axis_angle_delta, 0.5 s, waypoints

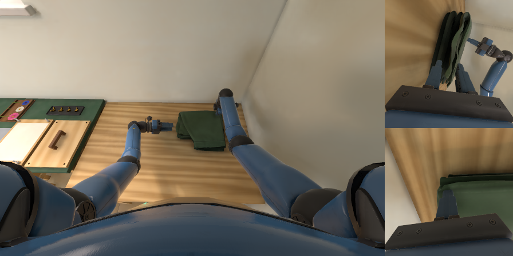R 699 -178 892, 21 2 -98, -97 -8 -21, 0. L 591 145 884, 21 -93 -31, 7 -30 95, 32. Base. Head 0 57. Camera 100 0 1639, 54 0 -84, 0 -100 0

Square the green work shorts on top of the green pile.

right position: 0.0 0.0 -0.5
left position: -1.5 0.0 0.1; rotation: 0.12 0.01 -0.99 4.4
base: 0.0 0.0 0.0
